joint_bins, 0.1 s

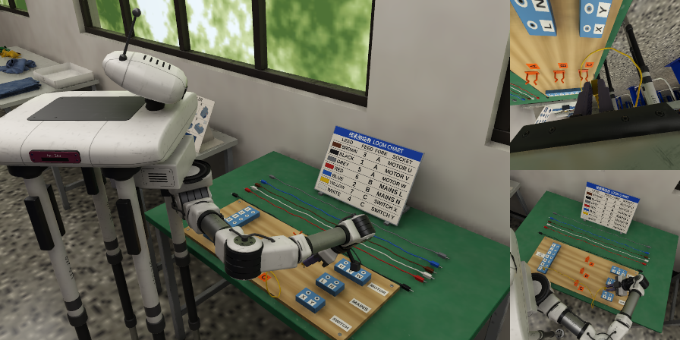R joints 61 96 -98 102 -49 102 61, 597 -40 171, -64 23 -74, -33 -94 -1, 12. Torso joints 675. Base. Camera 608 -1119 1080, -13 87 -48, 99 12 -5

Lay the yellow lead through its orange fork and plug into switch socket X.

126 123 123 123 124 127 124 0 128 128 128 128
